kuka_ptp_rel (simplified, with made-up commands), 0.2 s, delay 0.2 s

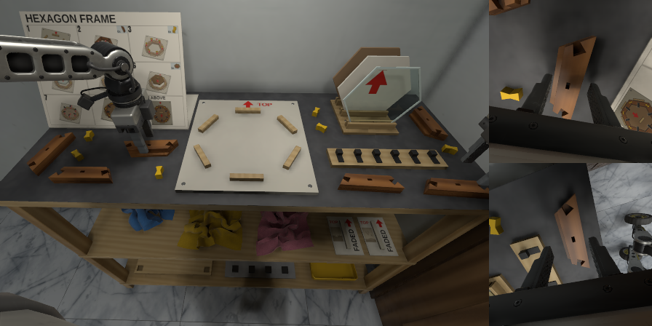R joints 79 49 -79 64 -98 89 -85, 542 -383 75, 0 0 -100, -99 -15 0, 52. L joints 100 57 -121 82 -80 69 -52, 483 380 35, 0 0 -100, 96 28 0, 52. Torso joints 412. Base. Camera 116 19 443, 65 16 -75, 25 -97 0

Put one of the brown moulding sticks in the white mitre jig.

R: PTP_REL {A1 -0.29, A2 -0.06, A3 -0.06, A4 -0.05, A5 -0.07, A6 -0.34, A7 0.01}
L: PTP_REL {A1 -0.65, A2 -0.10, A3 0.12, A4 -0.27, A5 -0.14, A6 -0.45, A7 -0.08}
SET_torso({t1 3.0})
